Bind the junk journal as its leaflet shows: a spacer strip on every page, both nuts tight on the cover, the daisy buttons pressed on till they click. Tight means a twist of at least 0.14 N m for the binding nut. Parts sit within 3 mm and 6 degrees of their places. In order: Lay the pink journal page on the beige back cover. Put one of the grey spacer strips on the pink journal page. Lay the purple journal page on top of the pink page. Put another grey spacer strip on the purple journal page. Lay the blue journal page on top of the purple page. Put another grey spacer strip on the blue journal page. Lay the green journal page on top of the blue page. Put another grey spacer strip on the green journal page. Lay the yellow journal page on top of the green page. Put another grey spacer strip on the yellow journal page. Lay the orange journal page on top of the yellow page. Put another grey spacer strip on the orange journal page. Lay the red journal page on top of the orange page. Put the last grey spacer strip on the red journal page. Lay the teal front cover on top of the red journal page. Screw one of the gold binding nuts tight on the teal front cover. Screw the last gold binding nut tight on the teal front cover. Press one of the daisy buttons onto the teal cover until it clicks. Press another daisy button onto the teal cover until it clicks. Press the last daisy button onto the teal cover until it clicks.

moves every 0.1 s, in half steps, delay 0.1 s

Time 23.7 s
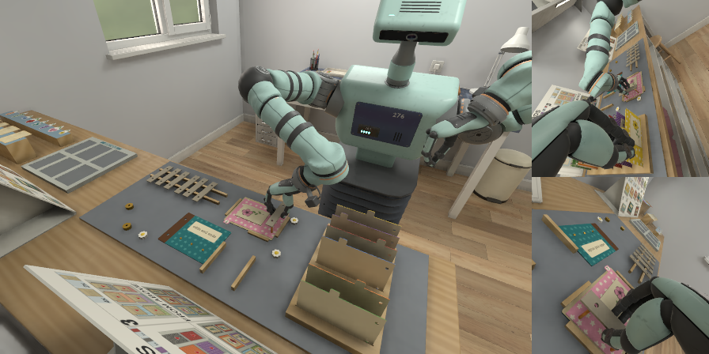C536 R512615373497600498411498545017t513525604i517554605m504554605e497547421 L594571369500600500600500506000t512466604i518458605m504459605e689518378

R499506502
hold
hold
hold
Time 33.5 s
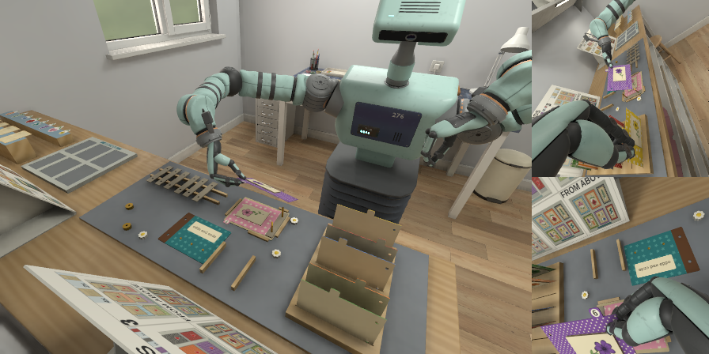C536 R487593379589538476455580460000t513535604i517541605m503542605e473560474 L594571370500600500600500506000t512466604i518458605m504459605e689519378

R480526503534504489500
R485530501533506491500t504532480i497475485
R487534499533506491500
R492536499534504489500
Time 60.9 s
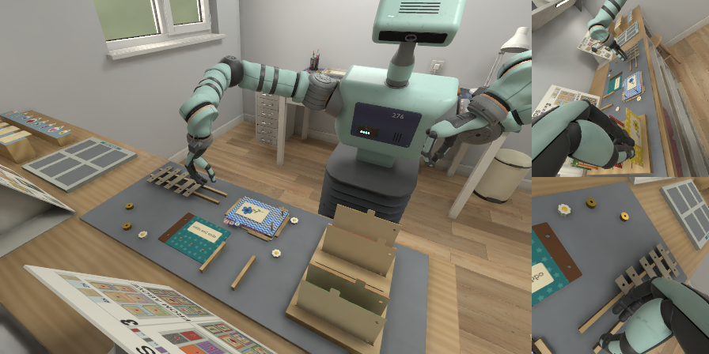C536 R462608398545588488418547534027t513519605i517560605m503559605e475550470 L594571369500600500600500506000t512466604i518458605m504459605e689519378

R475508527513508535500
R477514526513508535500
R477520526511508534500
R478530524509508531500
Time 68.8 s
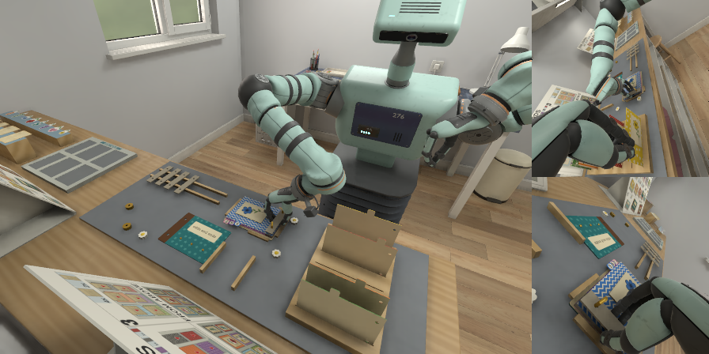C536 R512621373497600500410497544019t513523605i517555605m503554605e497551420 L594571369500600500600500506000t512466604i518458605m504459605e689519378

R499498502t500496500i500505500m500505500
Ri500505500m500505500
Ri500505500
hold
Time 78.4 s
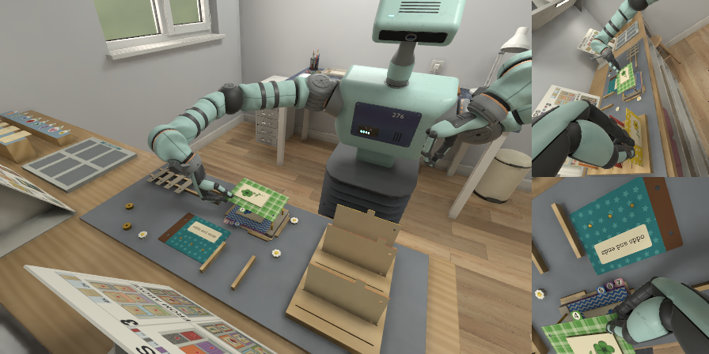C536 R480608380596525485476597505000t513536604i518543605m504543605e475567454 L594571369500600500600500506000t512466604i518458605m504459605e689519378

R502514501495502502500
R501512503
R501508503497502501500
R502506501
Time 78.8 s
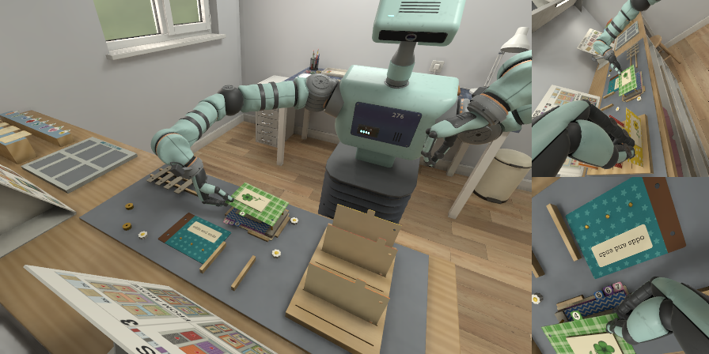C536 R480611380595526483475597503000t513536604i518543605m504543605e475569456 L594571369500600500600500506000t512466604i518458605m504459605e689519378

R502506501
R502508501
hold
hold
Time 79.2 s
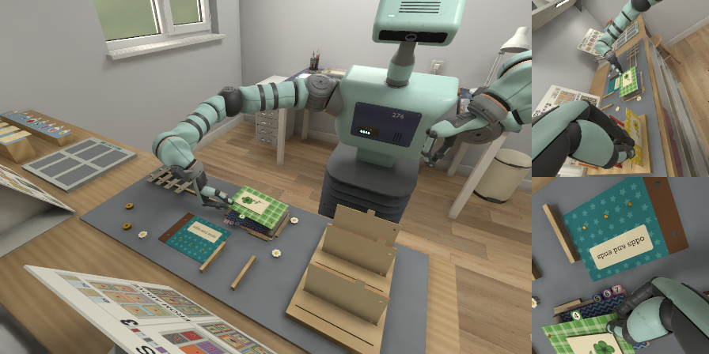C536 R480614380595526483474597502000t513536604i518543605m504543605e475570456 L594571369500600500600500506000t512466604i518458605m504459605e689519378

hold
R503504503501500503500
R503512503503500503500
R501514503503500503500
R502512501
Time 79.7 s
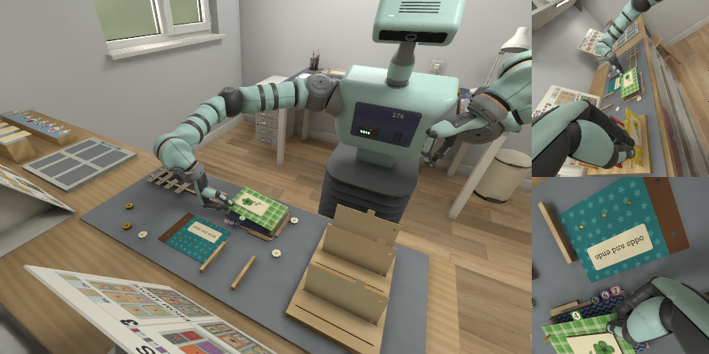C536 R480615380595527483473596503000t513536604i518543605m504543605e475571456 L594571369500600500600500506000t512466604i518458605m504459605e689519378

R502506501501500503500
hold
hold
R501496503t503525487i498482490m500490494
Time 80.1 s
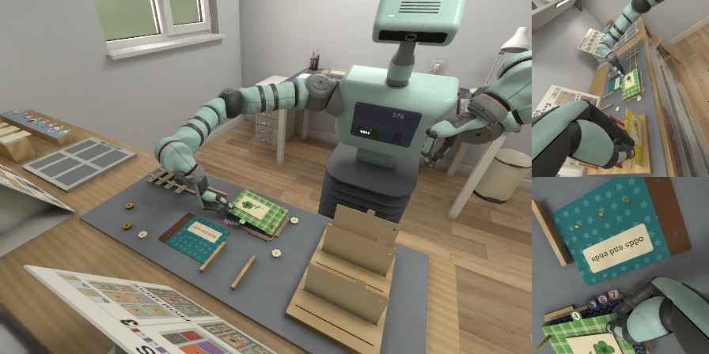C536 R480617380594529484472596504000t513536604i518543605m504543605e475572455 L594571369500600500600500506000t512466604i518458605m504459605e689519378

R500496504t501509497i499493498m500497499
R499496504t500499500i500501500m500501500
R496496505t500499500i500501500m500501500
R493496506t500499499i500502499m500502499
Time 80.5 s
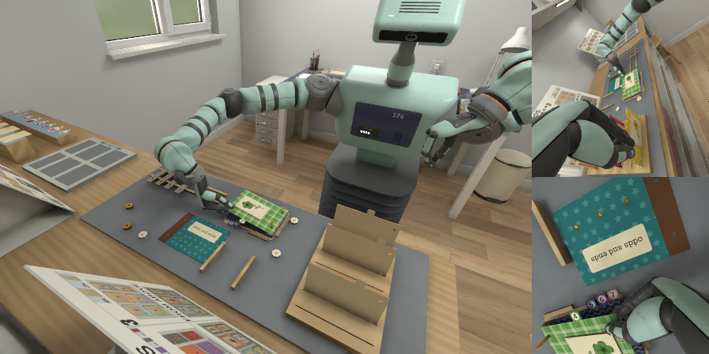C536 R480617380594529484472596504000t513534605i518544606m504544605e475572456 L594571369500600500600500506000t512466604i518458605m504459605e689519378

R491494507t500499499i500505500m500503499
R488490508t500496499i500510500m500506500
R485486511499500502500t500489500i500512498m500511501
R481472516504502512500t499487500i500516499m500512501
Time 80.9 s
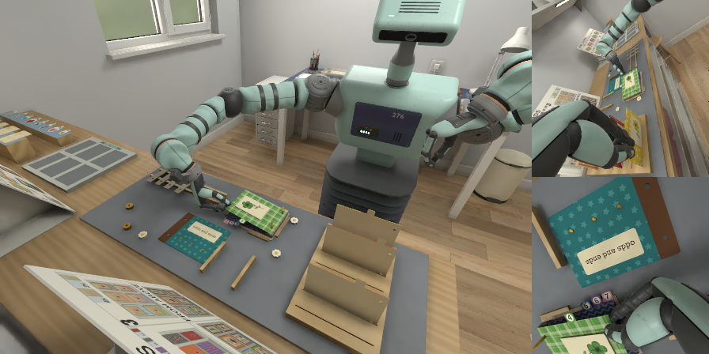C536 R477616382594529483471596504005t513530604i517548607m504548605e475571456 L594571369500600500600500506000t512466604i518458605m504459605e689519378

R480458518507504522500t499491500i500510499
R479458522509506527500t500496500m499505500
R479468528511508532500
R482478532513508535500
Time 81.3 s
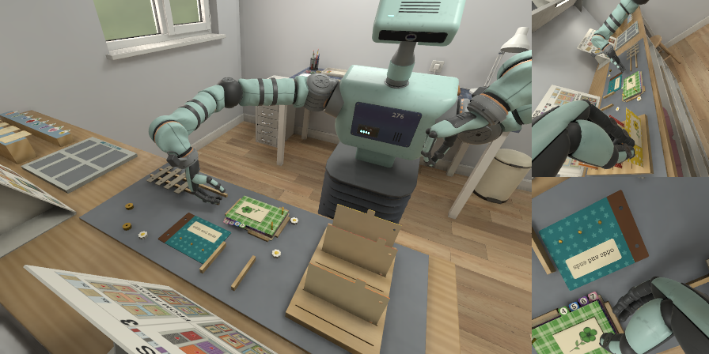C536 R471610386587545482456589511027t513520604i517560605m504559605e474564460 L594571369500600500600500506000t512466604i518458605m504459605e689519378

R482482530513508535500i500499500
R480486529513508535500
R478488530513506535500
R476490529511506532500
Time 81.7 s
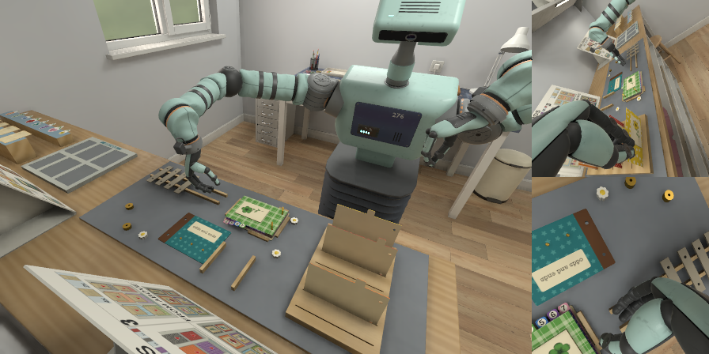C536 R467608392573566482438575521027t513520604i517559605m503559605e474557466 L594571369500600500600500506000t512466604i518458605m504459605e689519378

R475492531511508532500
R471496532513508535500
R469500531513508535500
R467502530513508535500
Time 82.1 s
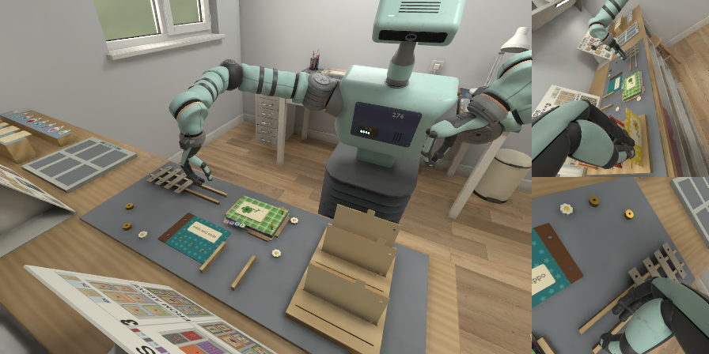C536 R460607398553583485422555531027t513520604i517559605m503559605e474553471 L594571369500600500600500506000t512466604i518458605m504459605e689519378

R467502530513506535500
R467502530511506534500
R467506530511508534500
R469514531513508535500
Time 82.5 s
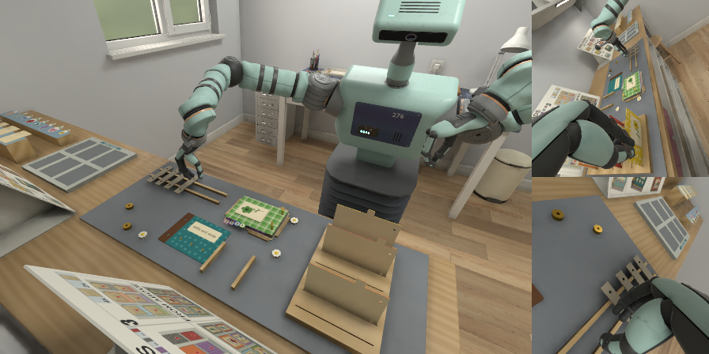C536 R451609406526596492413527540027t513520604i517559605m503559605e474552474 L594571369500600500600500506000t512466604i518458605m504459605e689519378

R469522531513508533500
R470530527512508530500
R476534523509506527500
R488522515504504517500
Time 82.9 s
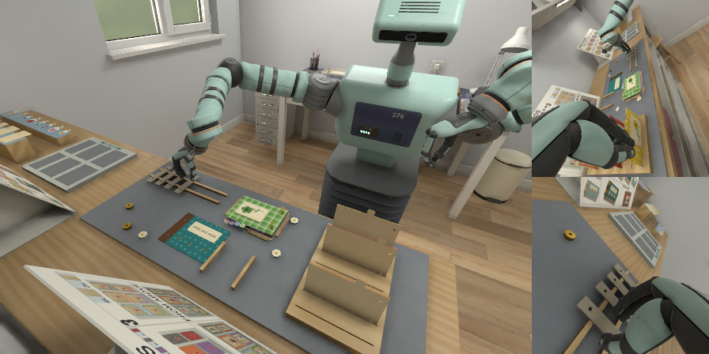C536 R443615412502600500412502547027t513520604i517559605m503559605e474553474 L594571369500600500600500506000t512466604i518458605m504459605e689519378

hold
hold
hold
hold
R502508501500498500500
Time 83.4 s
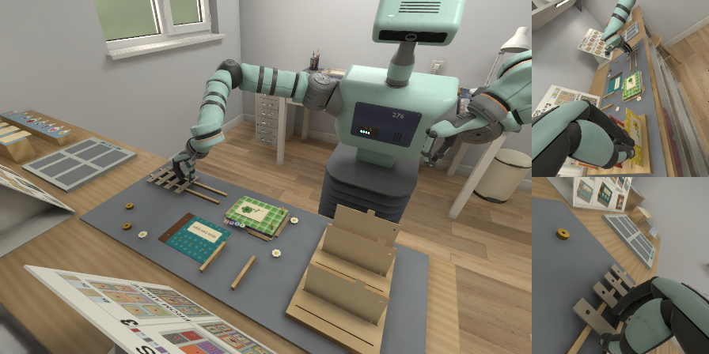C536 R441617414498600501412497548027t513520604i517559605m503559605e474554473 L594571369500600500600500506000t512466604i518458605m504459605e689519378

R501520503501496498500
R501522503
R501516503
R501508503
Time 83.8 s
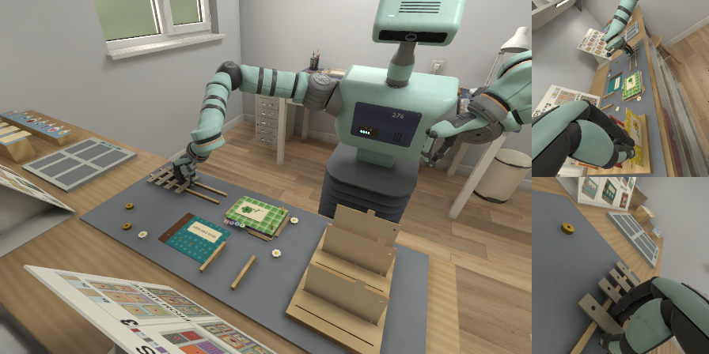C536 R441621414499600502412498547027t513520604i517559605m503559605e474555473 L594571369500600500600500506000t512466604i518458605m504459605e689519378

hold
hold
Rt500502500i500498500m500497500
Rt500504500i500496500m500495500
R502494501m500495500
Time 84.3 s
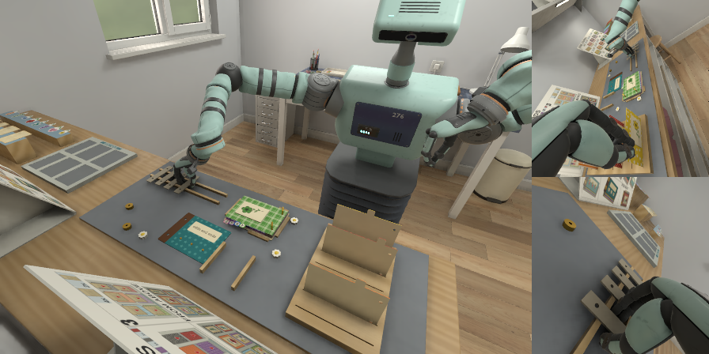C536 R441623414498600501412498547026t513520604i517558605m503559605e473556473 L594571369500600500600500506000t512466604i518458605m504459605e689519378

Rt500503500i500496500m500495500
Rt500503500i500496500
Rt500499500i500499500m500499500
Rt500503499m500499499
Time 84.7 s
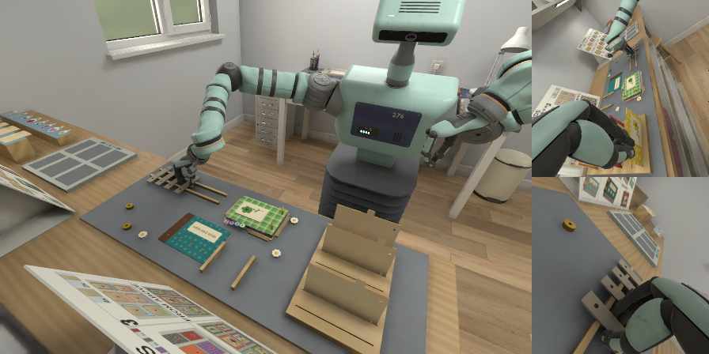C536 R441623414498600501412498547018t513523604i517554605m503553606e473556473 L594571369500600500600500506000t512466604i518458605m504459605e689519378

Rt500505499i500499499
R502494501t500506499i500497499m500498499
R502476501
R504454500t500504499
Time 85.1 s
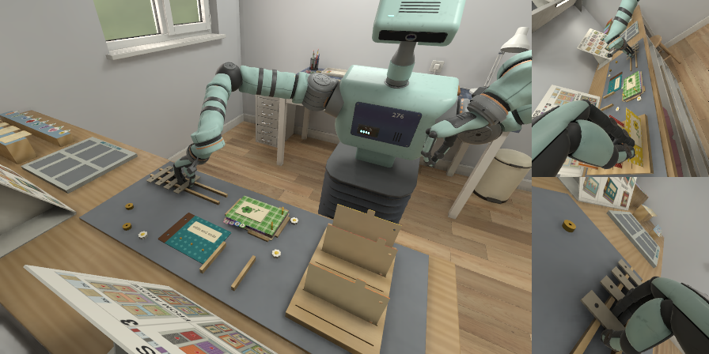C536 R441622414498600502412498547017t513524604i517554605m503554605e473556473 L594571369500600500600500506000t512466604i518458605m504459605e689519378

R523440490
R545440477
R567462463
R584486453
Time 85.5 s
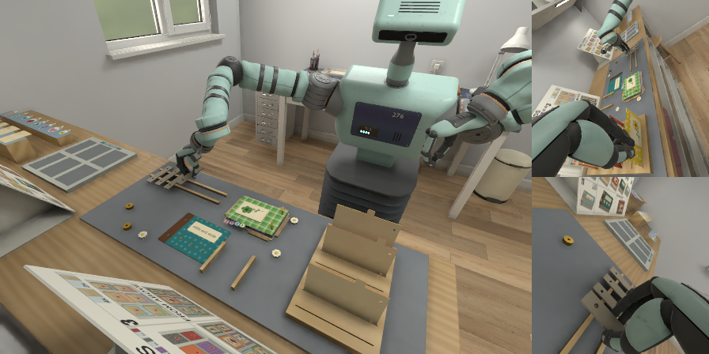C536 R448611410498600501411498546017t513524604i517554605m503553605e474551473 L594571370500600500600500506000t512466604i518458605m504459605e689519378

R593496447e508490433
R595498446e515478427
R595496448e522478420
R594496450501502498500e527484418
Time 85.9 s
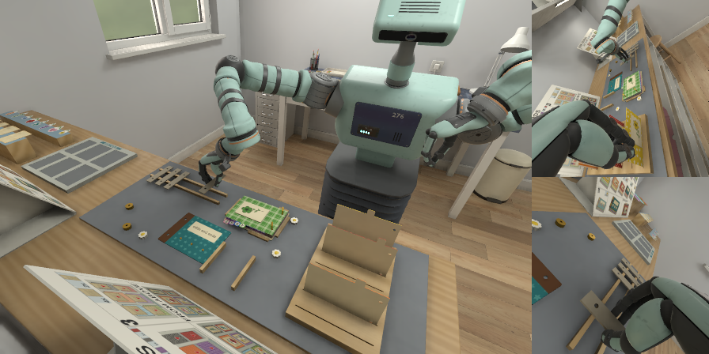C536 R468610398498600501411498546017t513524604i517554605m503553605e476548459 L594571369500600500600500506000t512466604i518458605m504459605e689519378

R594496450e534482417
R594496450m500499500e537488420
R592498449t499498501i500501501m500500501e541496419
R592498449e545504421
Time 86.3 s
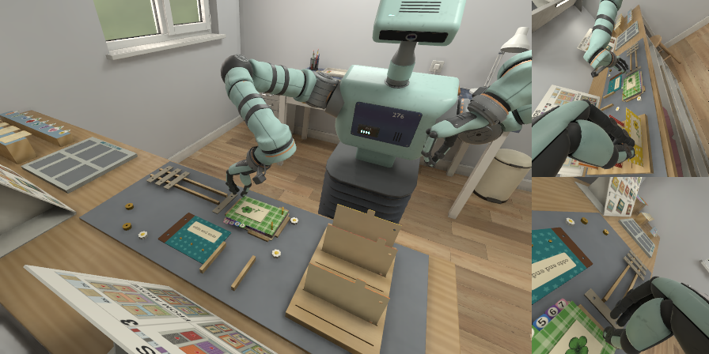C536 R488610386498600502412498547011t513528603i517551604m503551605e483544442 L594571369500600500600500506000t512466604i518458605m504459605e689518378

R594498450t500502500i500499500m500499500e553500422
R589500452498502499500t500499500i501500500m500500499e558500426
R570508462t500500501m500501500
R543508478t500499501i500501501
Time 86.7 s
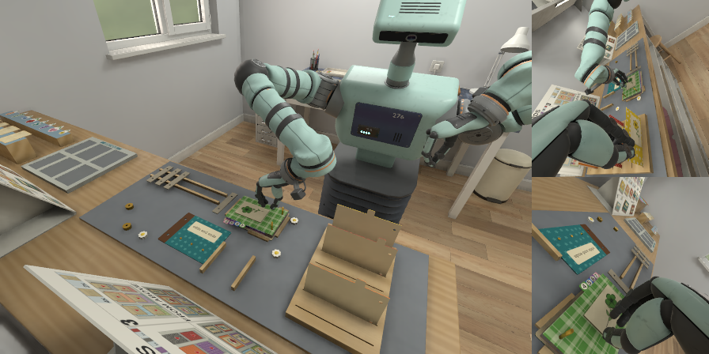C536 R508611375498600502412497548012t513527604i518552605m503551605e494544425 L594571369500600500600500506000t512466604i518458605m504459605e689519378

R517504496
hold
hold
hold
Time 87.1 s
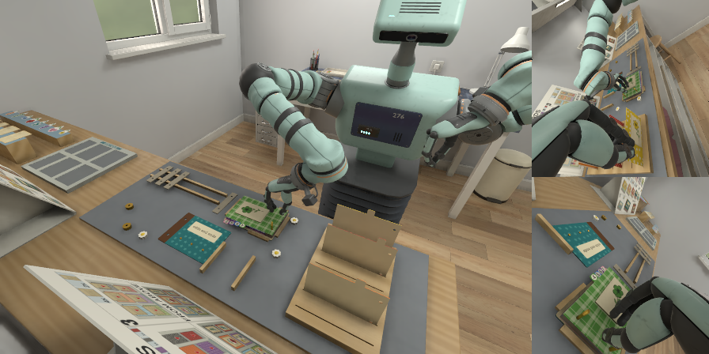C536 R511612373498600502412498548014t513526605i518553606m503552605e498545421 L594571369500600500600500506000t512466604i518458605m504459605e689519378

hold
Rt500498500i500503500m500499499
Rt499489502i499513502m501491492
Rt500477502i498521502m501484477
Rt500471500i496529499m502486465
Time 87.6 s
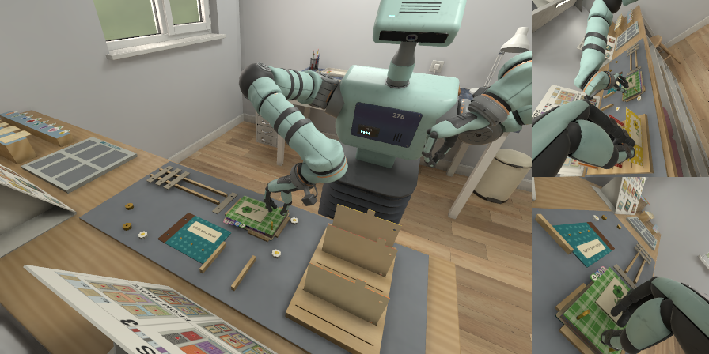C536 R511612373499600501412498548020t512521606i517560607m504547601e498545421 L594571369500600500600500506000t512466604i518458605m504459605e689519378

Rt501473497m501493469
Ri497516496m501499482
Rm500499493
Rm500500496
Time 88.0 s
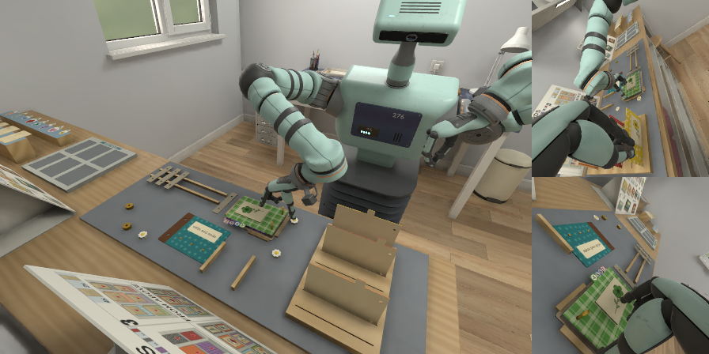C536 R511612373499600501412498548057t513492604i513586605m505536566e498545421 L594571369500600500600500506000t512466604i518458605m504459605e689519378

Rm500501497
R499498504t500507500i500494501
R493498506t500511497i500489497
R485498511t500515490i500489495
R474498518t500513487i500489488
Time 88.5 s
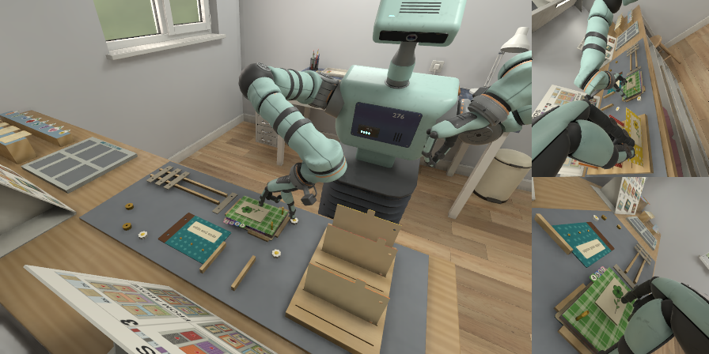C536 R511612373499600501412498548051t513496604i513582605m505537563e497545422 L594571369500600500600500506000t512466604i518458605m504459605e689519378

R464498523t500511489i500489489
R458500527498502499500t500511494i500490492
R454500530t501511498i501490497
R454500530t501505499i501494499
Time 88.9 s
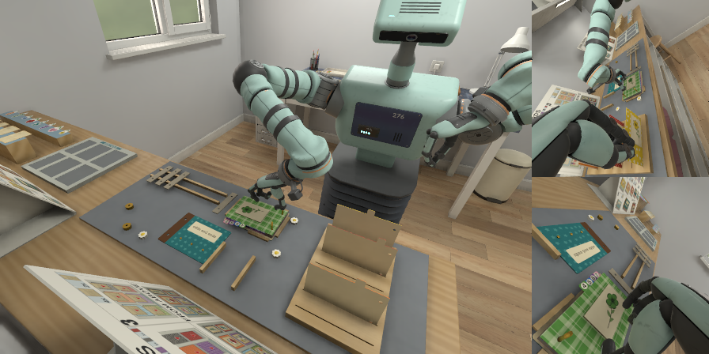C536 R503612378499600501413499549028t513512591i513567592m505537563e492544427 L594571369500600500600500506000t512466604i518458605m504459605e689519378

R454500530i501495500
R454500530500502500500i500496500
R453500527i500497500
R453500527t500502500
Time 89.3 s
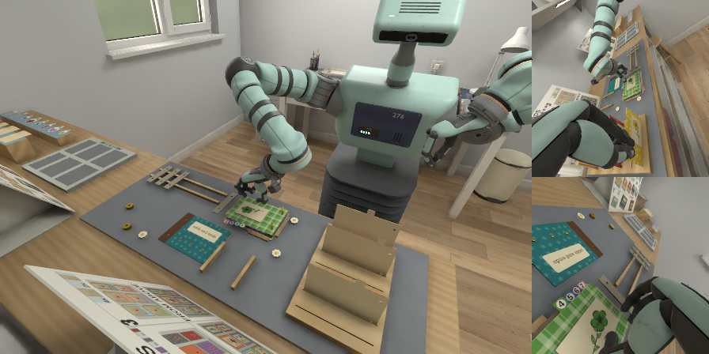C536 R493613384499600500413499549019t514517590i514560591m505537563e486544436 L594571369500600500600500506000t512466604i518458605m504459605e689519378

R455500528500500500500t499500500
R455502528t500503500i501496499m500500499
R457508529498502499500t500501500i500499500
R460518527t500502500i500498500
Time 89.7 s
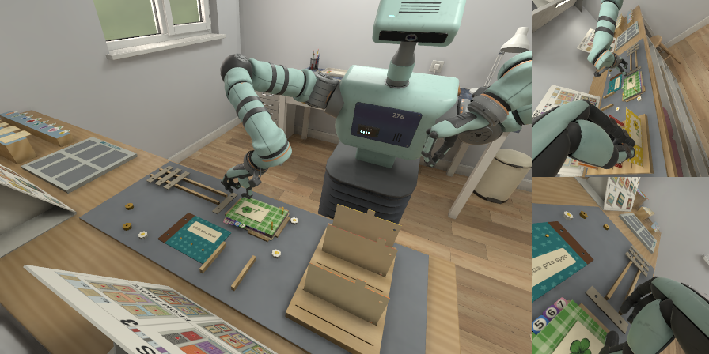C536 R483614390500600500413499550017t514518590i514558591m505537563e482544444 L594571369500600500600500506000t512466604i518458605m504459605e689519378

R468526522500500500500i499502500
R477528515m500500501e490524509
R483524511e492524505
R491516507
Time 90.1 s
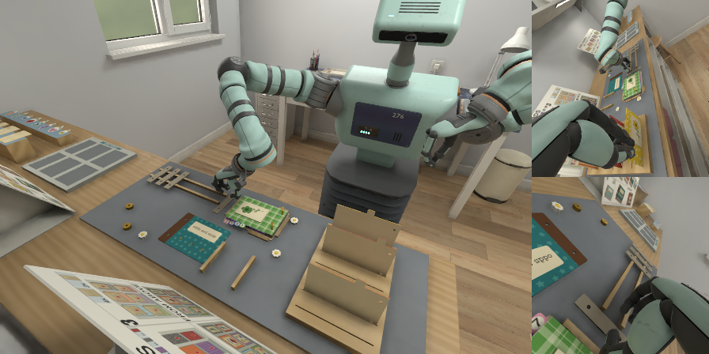C536 R476620394500600500413500550015t514520590i514558591m505537562e479547449 L594571369500600500600500506000t512466604i518458605m504459605e689519378

R496506505
hold
R501498503
hold
